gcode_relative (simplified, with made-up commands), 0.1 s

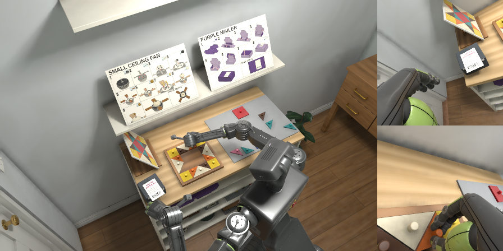R 601 -80 862, 1 0 -100, 50 -87 0, 6, tips 15 36 124, 24 56 125, 6 58 125, -10 41 58, -22 41 52. L 310 399 1123, -1 -1 -100, -100 0 1, 96, tips 15 12 123, 21 -106 124, 4 -106 125, -13 -107 122, -28 -104 102. Base. Camera -173 638 2400, 46 -41 -79, -72 -70 -5

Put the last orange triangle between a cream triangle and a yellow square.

T1 G91 G1 X1.0 Y-0.5 Z-1.0 A0.0 B0.0 C0.0 S0.0
